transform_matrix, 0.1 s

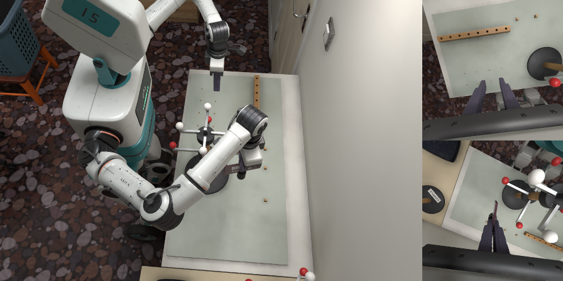R 482 -213 323, 0 0 -100, -27 96 0, 4. L 381 174 248, 0 0 -100, -1 -100 0, 36. Base. Camera 414 -648 1235, -4 50 -87, 100 6 0
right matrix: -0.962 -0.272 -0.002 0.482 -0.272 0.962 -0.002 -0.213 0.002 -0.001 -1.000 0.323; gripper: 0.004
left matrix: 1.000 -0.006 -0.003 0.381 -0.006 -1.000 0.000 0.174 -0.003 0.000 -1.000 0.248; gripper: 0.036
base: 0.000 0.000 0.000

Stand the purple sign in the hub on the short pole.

right matrix: -0.877 -0.481 -0.001 0.473 -0.481 0.877 -0.002 -0.202 0.002 -0.001 -1.000 0.378; gripper: 0.000
left matrix: 1.000 -0.006 -0.002 0.380 -0.006 -1.000 -0.001 0.174 -0.002 0.001 -1.000 0.248
